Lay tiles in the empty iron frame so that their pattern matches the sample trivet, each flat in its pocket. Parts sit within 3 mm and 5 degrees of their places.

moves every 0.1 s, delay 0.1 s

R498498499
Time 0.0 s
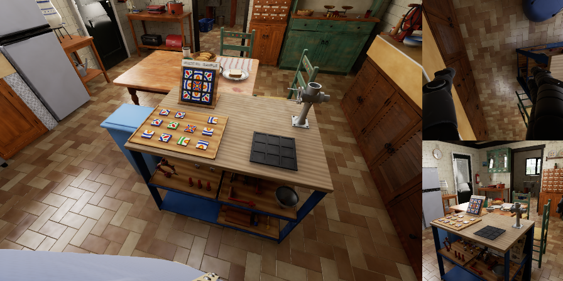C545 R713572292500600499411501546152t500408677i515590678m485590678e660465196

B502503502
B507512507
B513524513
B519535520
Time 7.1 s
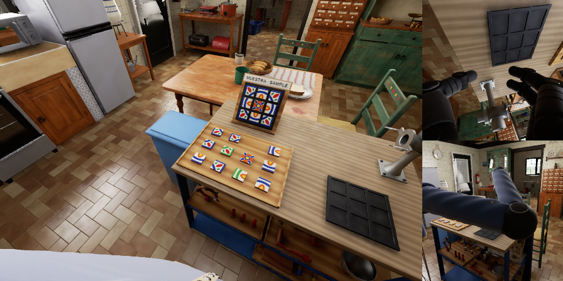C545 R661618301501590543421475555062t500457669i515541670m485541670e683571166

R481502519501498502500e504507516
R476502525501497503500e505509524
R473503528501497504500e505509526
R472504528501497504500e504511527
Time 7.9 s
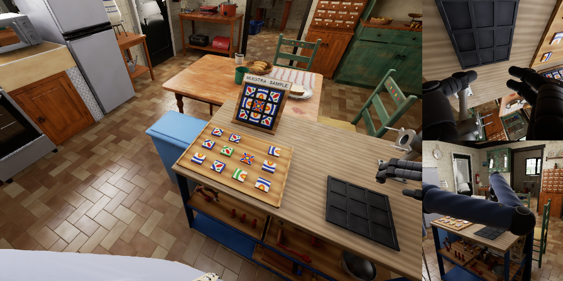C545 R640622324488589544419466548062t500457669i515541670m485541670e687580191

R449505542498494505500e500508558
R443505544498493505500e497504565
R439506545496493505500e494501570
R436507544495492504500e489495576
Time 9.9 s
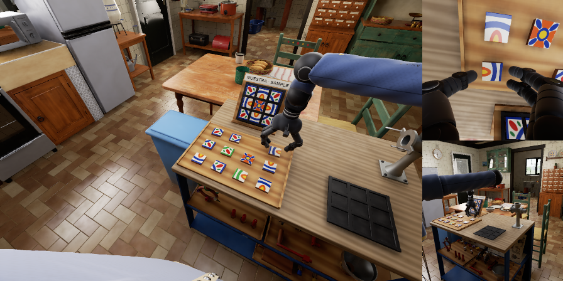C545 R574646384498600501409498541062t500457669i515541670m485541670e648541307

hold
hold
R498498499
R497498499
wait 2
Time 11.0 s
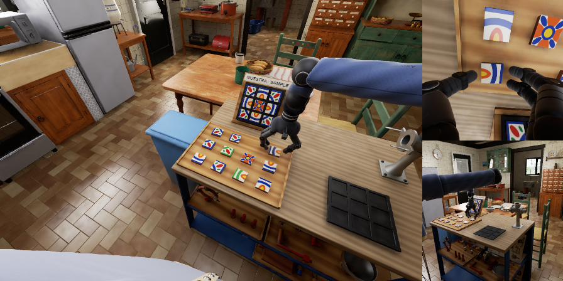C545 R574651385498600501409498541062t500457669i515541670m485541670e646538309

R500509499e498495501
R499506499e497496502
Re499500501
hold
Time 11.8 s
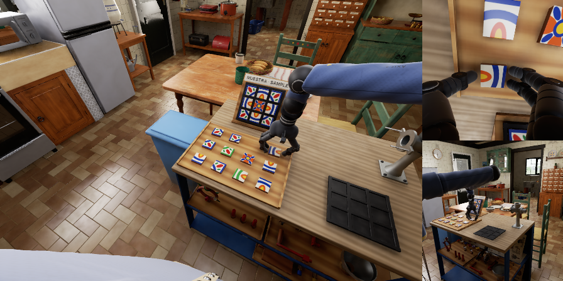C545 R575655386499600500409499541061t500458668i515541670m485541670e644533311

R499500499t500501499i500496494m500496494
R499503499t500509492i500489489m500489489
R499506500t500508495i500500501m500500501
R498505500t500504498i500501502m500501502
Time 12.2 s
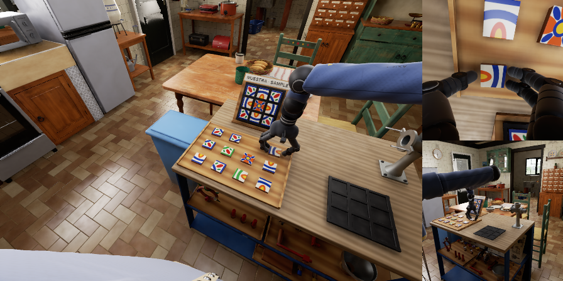C545 R575656385499600501409499541054t500460666i515536665m485536665e644533310

R498503499i500501502m500501502
R498504499i500498499
Rt500502500m500498499
Rt500504499i500498499m500498499
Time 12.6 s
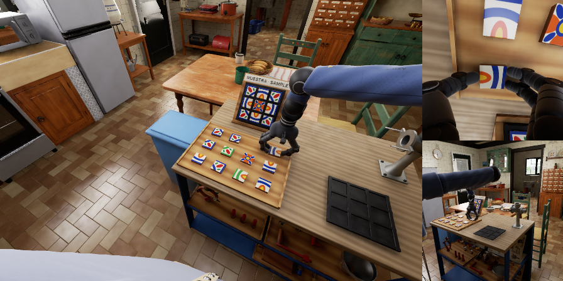C545 R575657386498600501409498541051t500463663i515536666m485536666e644534310

Ri500498499m500497499
Rt500505499i500497499m500497499
Rt500505499i500497499m500497499
R499501499
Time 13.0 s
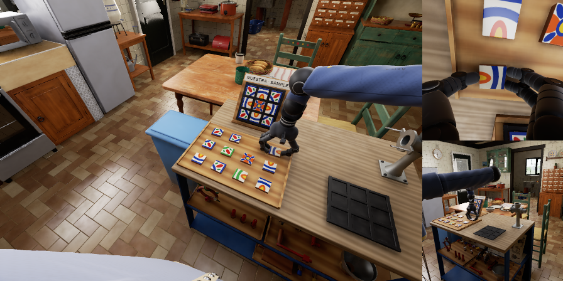C545 R575657386498600501409498541049t500464662i515535665m485535665e644535310

R499494499i500497499m500497499
R499487498e497483499
R503479492t500505498i500496498m500496498e500469493
R510475483e509473485
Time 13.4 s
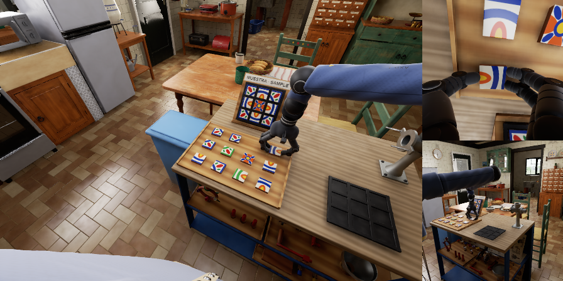C545 R574655385498600501409497541048t500464662i515535665m485535665e644531309

R520478470e524485473
R530483459500501500500e534490462
R537489450e539494454
R540493445499501500500e541497448
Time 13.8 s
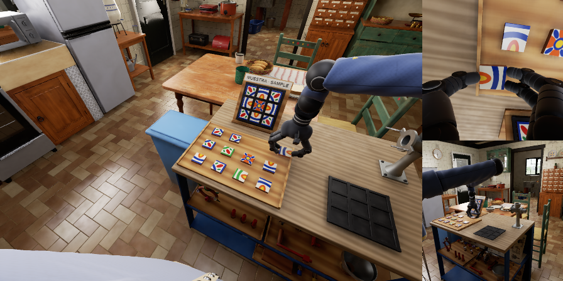C545 R583646374498600502409497542048t500465662i515535664m485535664e653522298

R540496443499501500500e540501445
R541499442499502500500e538501441
R541503442
R540505444499501500500
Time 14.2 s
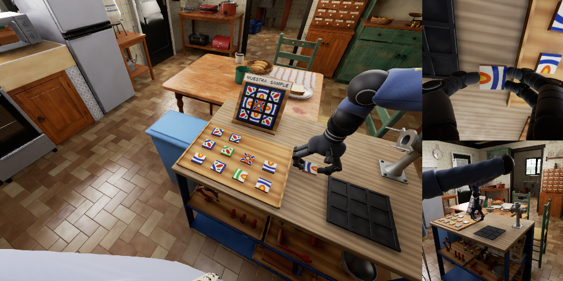C545 R600645350498600502410497543048t500464662i515535664m485535664e670521274

R537508449e527511443
R531510456499501499500e521510451
R521509469e514509465
R513507481e508508479
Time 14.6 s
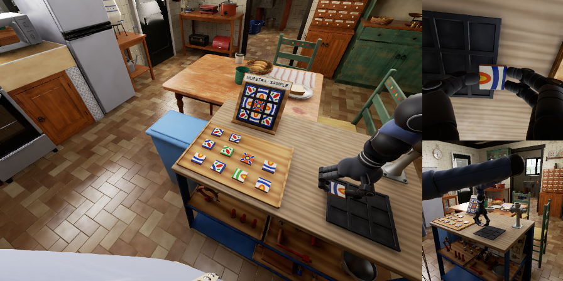C545 R615649328497600502411497545048t500464662i515535664m485535664e681524250

R505503492e504504490
R500500498499500500500
hold
hold
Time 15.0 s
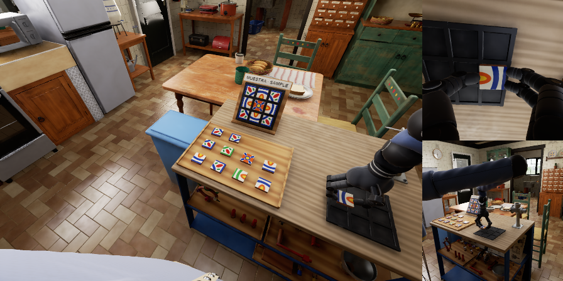C545 R619651323498600502411497545048t500464662i515535664m485535664e683526244

R499502504500501500500
R499505508500502500500
R499507507
R499508503
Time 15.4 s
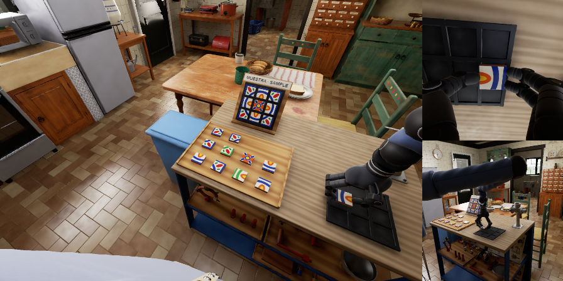C545 R619652325497600501411497546048t500464662i515535664m485535664e683527246

R499509500
R499509499t500504498i500497499m500497499
R499504499t500501500i500499500m500499500
R499498499t500499501i500501501m500501501
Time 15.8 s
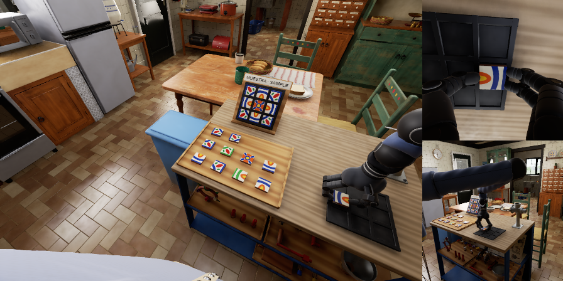C545 R619656326497600501411497546048t500464662i515535664m485535664e683529248

Rt500498504i500502504m500502504
Rt500498505i500501505m500501505
Rt500497506i500501505m500501505
Rt500496504i500504505m500504505
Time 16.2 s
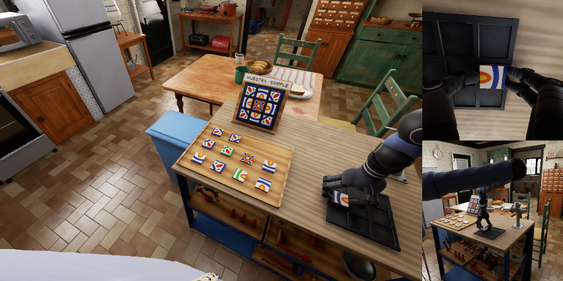C545 R619656326497600501411497546050t500463664i515536667m485536667e683529247

Ri500505504m500505504
R499502500t500495501i500506504m500506504
R499497500
R498490500t500498499i500506503m500506503
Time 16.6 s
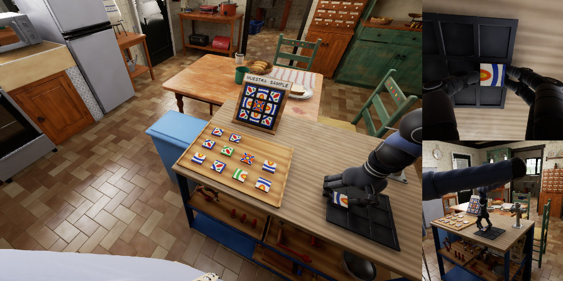C545 R620655326497600501411497546051t500463667i515536670m485536670e683529247

R491484505t500501500i500505502m500505502e496490506
R483479511t500499502i500500498m500500498e493486514
R471480522t500498502i500499497m500499497e487487530
R461484531500499499500t500497501e481491545
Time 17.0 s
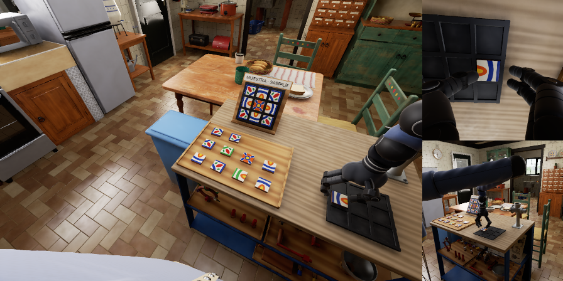C545 R616649328497600501411497546060t500460668i515542673m485542674e681525250

R453490538e475493555
R448494542500499500500i500501500e471496558
R447497543i500501500e467499558
R446498543500499501500e465502556
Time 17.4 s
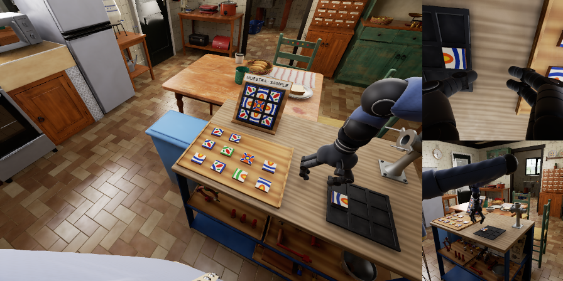C545 R598645344498600501411498545061t500457669i515541671m485541671e671521272

R446499543e462502554
R447499542501499500500e461503550
R446499542501498500500e458503548
R447498542
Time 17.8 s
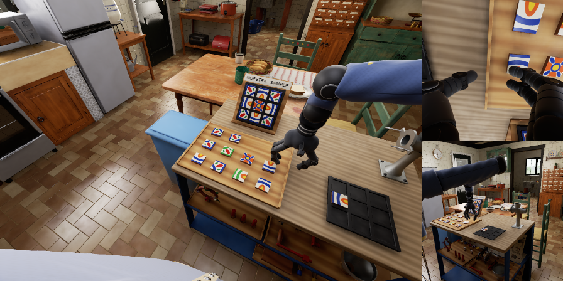C545 R576645362498600500410498544062t500457669i515541671m485541671e654520297

R447498543
R446499542501499500500e452506541
R446499542e449505539
R447498543502499500500e449506535
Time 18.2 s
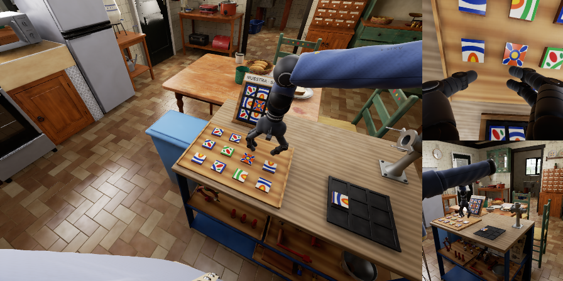C545 R554645381498600500410498543062t500457669i515541671m485541671e633522316

R447499543e447508533
R447499543501499500500e444508531
R447500543e441510529
R448502541501499500500e440509525
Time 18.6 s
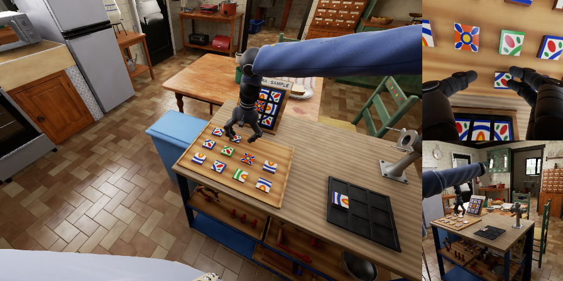C545 R532645400498600500409498542062t500457669i515541671m485541671e609524331

R452503538
R459503533502499500500
R472503523
R484502514
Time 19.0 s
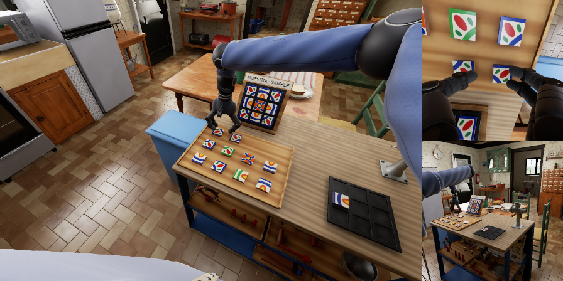C545 R514646414498600500409498541062t500457669i515541671m485541671e585528340

R493501506
hold
hold
hold
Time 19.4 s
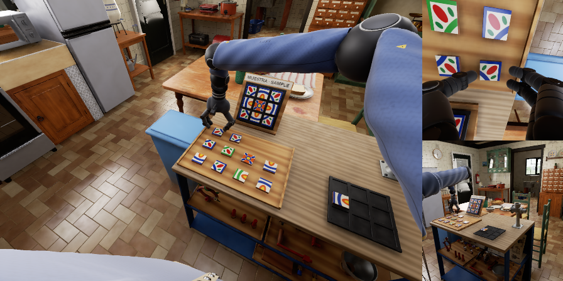C545 R508647420498600501408498540062t500457669i515541671m485541671e579529342

hold
hold
R501499499
hold
hold
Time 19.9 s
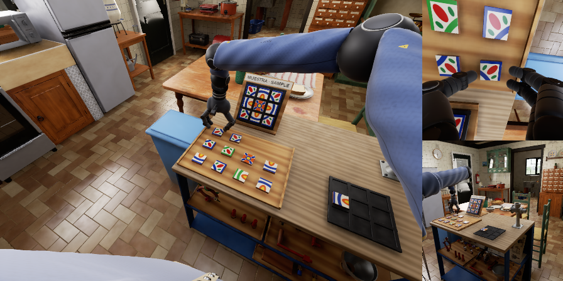C545 R508647420498600501408497540062t500457669i515541671m485541671e580529342

hold
R501508498
R502517498500501500500
R502520498
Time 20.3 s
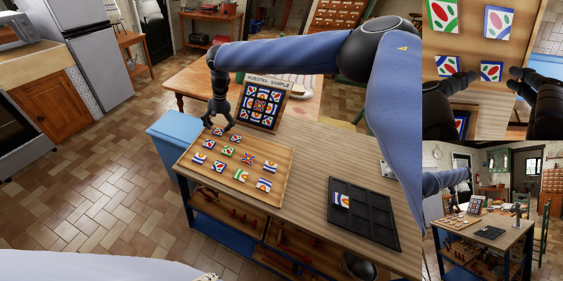C545 R508650420498600501409498540062t500457669i515541671m485541671e580530342

R501517499t500502498i500496494m500497494e498511502
R500511499t500509491i500489489m500490489
R499506499t500508496i500499500m500500501
R498505500t500504499i500500502m500500502
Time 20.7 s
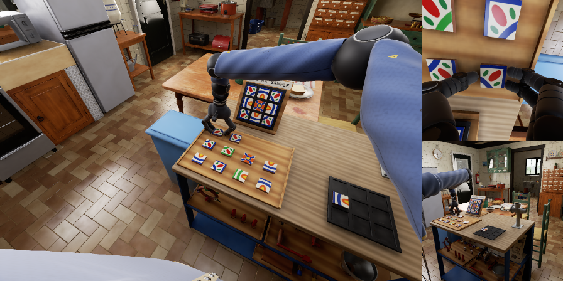C545 R509656420498600501409498541049t500463663i515534663m485534663e579534343

R499503500t500503501i500499502m500498502
R499504499t500504500i500496499m500495498
hold
Rt500504499i500497499m500495498
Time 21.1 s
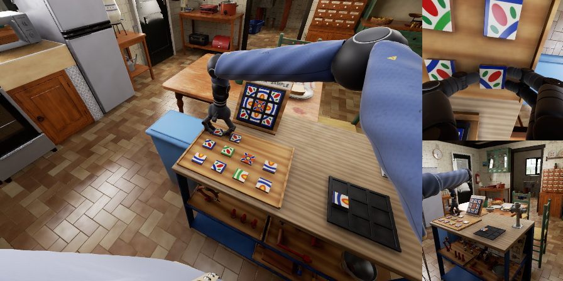C545 R509657420498600501409498541049t500464663i515535666m485535666e580535343

Ri500497499m500496498
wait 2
R498495499t500505499i500497499m500496498
R499488498
R505480493
